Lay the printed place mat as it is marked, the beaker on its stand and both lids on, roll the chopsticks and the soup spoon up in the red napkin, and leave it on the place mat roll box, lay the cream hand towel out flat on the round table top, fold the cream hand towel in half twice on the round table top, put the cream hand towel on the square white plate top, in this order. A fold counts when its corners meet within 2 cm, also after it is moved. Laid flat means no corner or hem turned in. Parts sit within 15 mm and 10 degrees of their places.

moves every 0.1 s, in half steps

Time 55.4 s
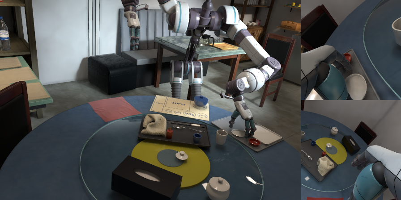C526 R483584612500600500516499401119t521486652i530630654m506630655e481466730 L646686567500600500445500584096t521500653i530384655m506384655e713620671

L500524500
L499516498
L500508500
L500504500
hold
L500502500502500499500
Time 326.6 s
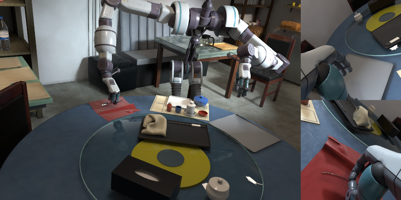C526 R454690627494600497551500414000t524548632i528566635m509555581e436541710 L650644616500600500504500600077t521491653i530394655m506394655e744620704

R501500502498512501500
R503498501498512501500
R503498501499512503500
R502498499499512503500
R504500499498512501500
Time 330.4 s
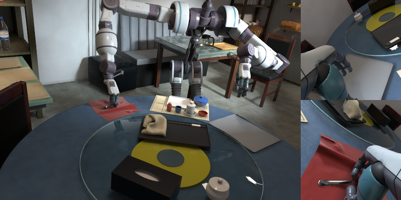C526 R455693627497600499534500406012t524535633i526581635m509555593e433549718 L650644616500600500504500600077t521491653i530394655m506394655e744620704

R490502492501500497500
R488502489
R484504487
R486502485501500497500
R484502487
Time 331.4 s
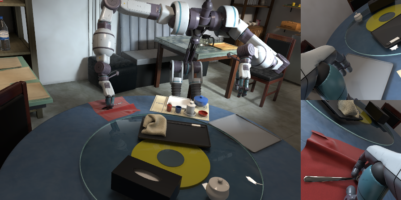C526 R449694623500600500534500406012t524535633i526581635m509555593e436546708 L650644616500600500504500600077t521491653i530394655m506394655e744620704

R494498509
R494500509
R492500510
R494500509
R494500509
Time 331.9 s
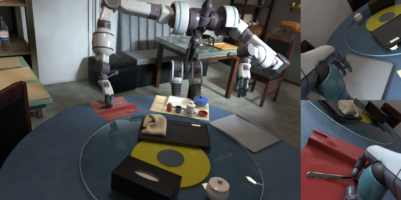C526 R447694626500600500534500406012t524535633i526581635m509555593e436545709 L650644616500600500504500600077t521491653i530394655m506394655e744620704

R495500510
R493500512
R494500509
R494500509
R494500509
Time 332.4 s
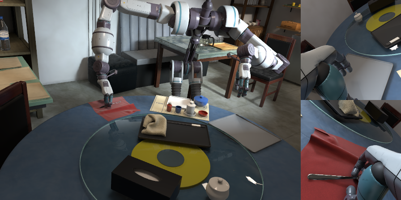C526 R446694628500600500534500406012t524535633i526581635m509555593e436544710 L650644616500600500504500600077t521491653i530394655m506394655e744620704

R495500508
hold
hold
hold
hold
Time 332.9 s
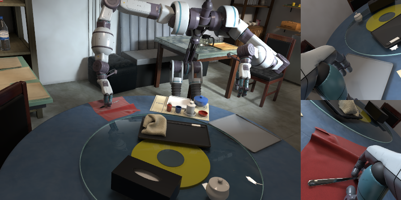C526 R445694629500600500534500406012t524535633i526581635m509555593e436544711 L650644616500600500504500600077t521491653i530394655m506394655e744620704

hold
R504500499
R509500499
R512500500
R514500503
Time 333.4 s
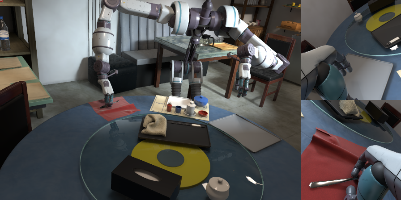C526 R447694629500600500534500406012t524535633i526581635m509555593e435544711 L650644616500600500504500600077t521491653i530394655m506394655e744620704

R517500508
R519500514
R519500521
R520498523
R519500521
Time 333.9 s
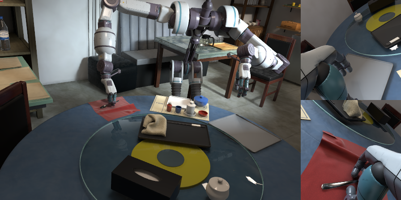C526 R451694633500600500534500406012t524535633i526581635m509555593e434545716 L650644616500600500504500600077t521491653i530394655m506394655e744620704

R519500521
R519500521
R519500521
R519500518
R518500512
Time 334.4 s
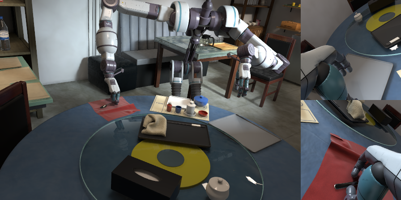C526 R456694638500600500534500406012t524535633i526581635m509555593e433546723 L650644616500600500504500600077t521491653i530394655m506394655e744620704

R515500505
R511502495
R511500491
R510500489
R510500489
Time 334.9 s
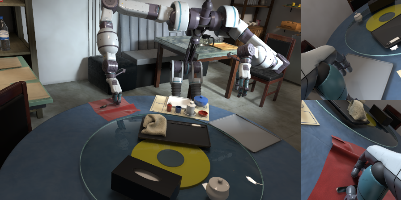C526 R459694637500600500534500406012t524535633i526581635m509555593e432548725 L650644616500600500504500600077t521491653i530394655m506394655e744620704

R510500489
R508500487
R508500487
R508500487
R508500487
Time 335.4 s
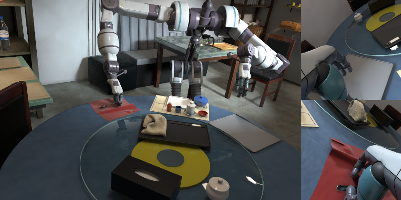C526 R461694634500600500534500406012t524535633i526581635m509555593e432550724 L650644616500600500504500600077t521491653i530394655m506394655e744620704

R508500487
R507500488
R508500490
R506500494
R504500495
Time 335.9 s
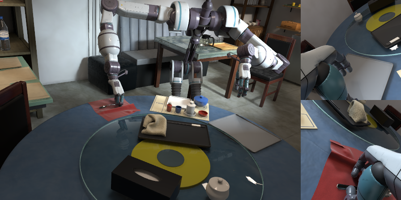C526 R463694631500600500534500406012t524535633i526581635m509555593e432552724 L650644616500600500504500600077t521491653i530394655m506394655e744620704

hold
hold
hold
hold
hold
Rt500498500i499502500
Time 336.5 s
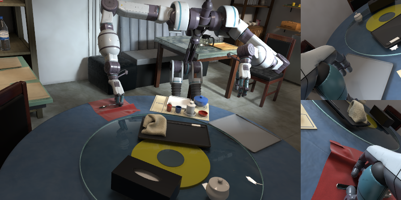C526 R463694631500600500534500406012t524535633i526581635m509555593e432553724 L650644616500600500504500600077t521491653i530394655m506394655e744620704

R498500504t500497500i499503500
R497500507
R495498508
R495496508i500501500
R495492508
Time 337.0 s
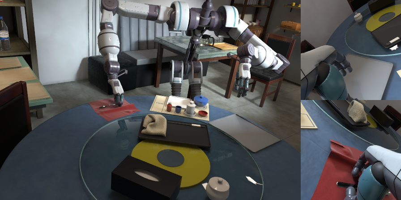C526 R462694632500600500534500406016t524532633i525585635m509555593e432551724 L650644616500600500504500600077t521491653i530394655m506394655e744620704

R498486504
R498482501
R500480500
R500480500
R500482500
